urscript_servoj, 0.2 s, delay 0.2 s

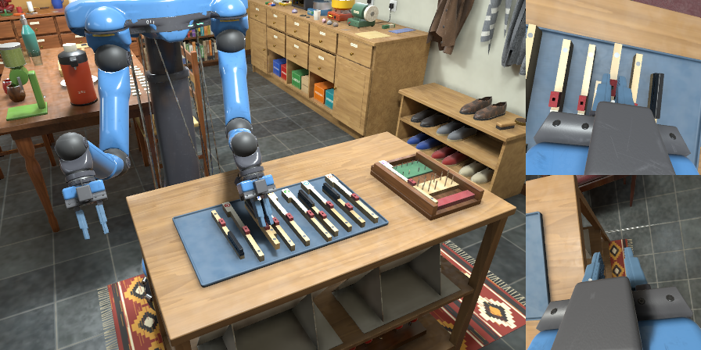R joints 22 33 100 14 -98 -17, 653 -395 128, 61 1 -79, 2 -100 0, 34. L joints -19 40 74 -11 -79 17, 741 32 70, 61 -1 -79, -1 -100 0, 12. Torso joints 546. Base. Camera 1558 -345 775, -78 35 -52, 43 90 -2
servoj([0.3848, 0.5754, 1.7489, 0.2443, -1.7147, -0.2917]) # right
rq_move(162) # right
servoj([-0.3256, 0.7043, 1.2988, -0.1873, -1.3814, 0.2881]) # left
rq_move(222) # left
set_torso([0.546])
set_base([0.000, 0.000, 0.0000])

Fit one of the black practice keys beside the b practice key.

servoj([0.3838, 0.5754, 1.7497, 0.2434, -1.7153, -0.2911]) # right
servoj([-0.2501, 0.7508, 1.3848, -0.1396, -1.5026, 0.2006]) # left
rq_move(255) # left
set_base([0.000, 0.000, -0.0002])
